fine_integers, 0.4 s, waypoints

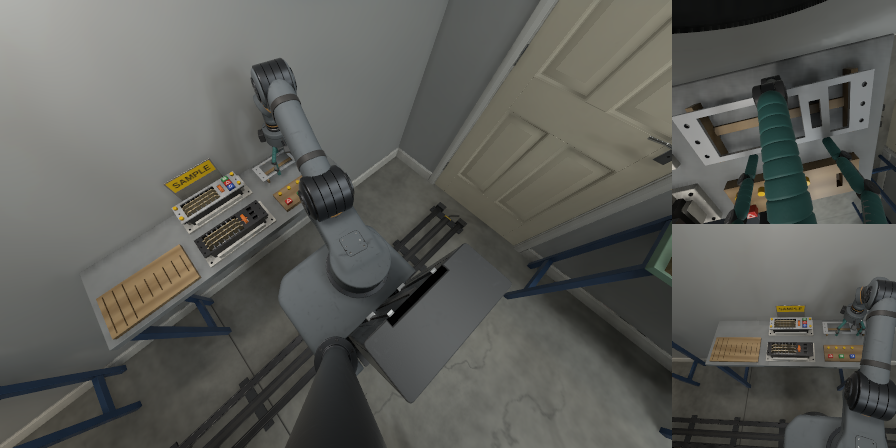R 651 -135 3, 0 0 -100, 52 -85 0, 128. Base. Camera -13 130 799, 32 -27 -91, -64 -77 0
65058,-13529,309,30217,8482,-32,12800,0,0,0

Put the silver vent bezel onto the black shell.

65079,-13532,209,30210,8486,-19,8795,1,6,0
